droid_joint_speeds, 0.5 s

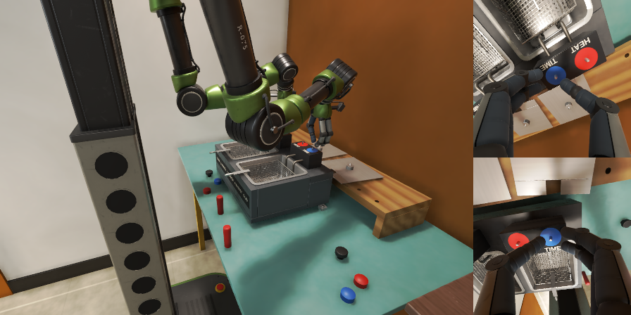R joints -21 12 96 35 -89 120, 507 10 993, -1 -1 -100, -7 -100 1, 22, tips 0 -18 143, 12 20 145, -12 21 145. L joints -10 1 111 -35 -91 -125, 488 212 1002, -2 0 -100, 60 80 -1, 25, tips 0 20 144, 12 -21 145, -12 -22 145. Torso joints 769. Base. Camera -26 -659 1321, 30 85 -43, 94 -34 -3

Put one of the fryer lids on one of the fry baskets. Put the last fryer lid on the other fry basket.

[0.17, 0.52, -1.07, 0.04, 0.39, -0.38, 0.69, 0.000, -0.005, 0.001, 0.000, 0.003, 0.001, 0.000, 0.003, 0.001, 0.08, 0.39, -0.74, 0.45, 0.71, -0.68, 0.69, 0.000, 0.000, 0.000, 0.000, 0.000, 0.000, 0.000, 0.000, 0.000, 0.000, 0.000, 0.000, 0.000]
